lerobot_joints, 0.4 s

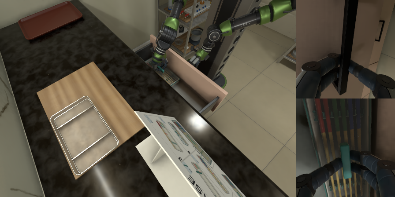R joints -31 5 65 -25 -45 -135, 449 -28 54, -13 -2 -99, -99 1 13, 8, tips 0 -12 143, 12 13 147, -12 13 146. L joints -44 -25 88 -13 -53 51, 340 107 76, 82 0 -58, -58 0 -82, 0, tips 0 6 142, 12 -1 144, -12 -1 143. Torso joints 715. Base. Camera 869 455 773, -26 -43 -86, -79 61 -6
{"right_j1.pos": -31.3, "right_j2.pos": 5.2, "right_j3.pos": 64.8, "right_j4.pos": -25.2, "right_j5.pos": -44.5, "right_j6.pos": -134.6, "right_grip.pos": 6, "right_thumb_x.pos": 0.0, "right_thumb_y.pos": -12.0, "right_thumb_z.pos": 143.3, "right_index_x.pos": 11.5, "right_index_y.pos": 12.8, "right_index_z.pos": 146.7, "right_middle_x.pos": -11.5, "right_middle_y.pos": 12.8, "right_middle_z.pos": 146.1, "left_j1.pos": -44.5, "left_j2.pos": -25.2, "left_j3.pos": 88.2, "left_j4.pos": -13.1, "left_j5.pos": -52.9, "left_j6.pos": 51.3, "left_grip.pos": 0, "left_thumb_x.pos": 0.0, "left_thumb_y.pos": 5.6, "left_thumb_z.pos": 142.0, "left_index_x.pos": 11.5, "left_index_y.pos": -0.6, "left_index_z.pos": 143.6, "left_middle_x.pos": -11.5, "left_middle_y.pos": -0.9, "left_middle_z.pos": 143.4, "t1.pos": 715.5, "forward.pos": 0.0, "left.pos": 0.0, "turn_left.pos": 0.0}

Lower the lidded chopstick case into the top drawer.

{"right_j1.pos": -31.4, "right_j2.pos": 5.2, "right_j3.pos": 64.7, "right_j4.pos": -25.4, "right_j5.pos": -44.5, "right_j6.pos": -134.4, "right_grip.pos": 10, "right_thumb_x.pos": 0.0, "right_thumb_y.pos": -14.2, "right_thumb_z.pos": 143.3, "right_index_x.pos": 11.5, "right_index_y.pos": 14.9, "right_index_z.pos": 146.7, "right_middle_x.pos": -11.5, "right_middle_y.pos": 15.0, "right_middle_z.pos": 146.1, "left_j1.pos": -45.2, "left_j2.pos": -25.7, "left_j3.pos": 89.0, "left_j4.pos": -13.2, "left_j5.pos": -53.3, "left_j6.pos": 52.0, "left_grip.pos": 0, "left_thumb_x.pos": 0.0, "left_thumb_y.pos": -16.0, "left_thumb_z.pos": 128.1, "left_index_x.pos": 11.5, "left_index_y.pos": 14.7, "left_index_z.pos": 134.4, "left_middle_x.pos": -11.5, "left_middle_y.pos": 13.1, "left_middle_z.pos": 134.7, "t1.pos": 715.9, "forward.pos": 0.1, "left.pos": 0.0, "turn_left.pos": 0.0}
